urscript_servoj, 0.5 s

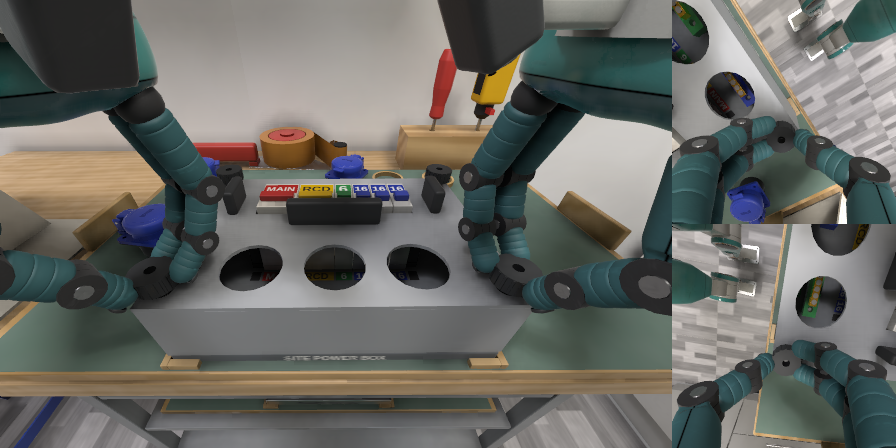R joints 110 58 -98 136 91 -67 86, 300 -112 106, 1 0 -100, 97 23 1, 14, tips 0 -16 145, 12 15 146, -12 15 147. L joints 120 56 -109 136 -87 58 -117, 298 114 105, 0 0 -100, -82 58 0, 14, tips 0 16 145, 12 -15 146, -12 -15 146. Torso joints 472. Base. Head 0 37. Camera 195 0 217, 80 0 -60, 0 -100 0
servoj([1.9125, 1.0040, -1.7054, 2.3718, 1.5806, -1.1721, 1.4964]) # right
rq_move(227) # right
set_thumb([0.000, -0.016, 0.145]) # right
set_index([0.012, 0.015, 0.146]) # right
set_middle([-0.012, 0.015, 0.147]) # right
servoj([2.0888, 0.9719, -1.9080, 2.3682, -1.5126, 1.0078, -2.0480]) # left
rq_move(227) # left
set_thumb([0.000, 0.016, 0.145]) # left
set_index([0.012, -0.015, 0.146]) # left
set_middle([-0.012, -0.015, 0.146]) # left
set_torso([0.472])
set_base([0.000, 0.000, 0.0000])
set_head([-0.0015, 0.6477])

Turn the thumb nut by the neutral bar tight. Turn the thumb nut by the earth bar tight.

servoj([1.9212, 1.0025, -1.7066, 2.3701, 1.5852, -1.1676, 2.6562]) # right
rq_move(255) # right
set_thumb([0.000, -0.015, 0.145]) # right
set_index([0.012, 0.014, 0.146]) # right
set_middle([-0.012, 0.014, 0.146]) # right
servoj([2.0674, 0.9815, -1.8788, 2.3692, -1.5187, 1.0356, -2.9017]) # left
rq_move(217) # left
set_thumb([0.000, 0.019, 0.145]) # left
set_index([0.012, -0.018, 0.146]) # left
set_middle([-0.012, -0.019, 0.146]) # left
set_base([0.000, 0.000, 0.0002])
set_head([-0.0024, 0.6455])
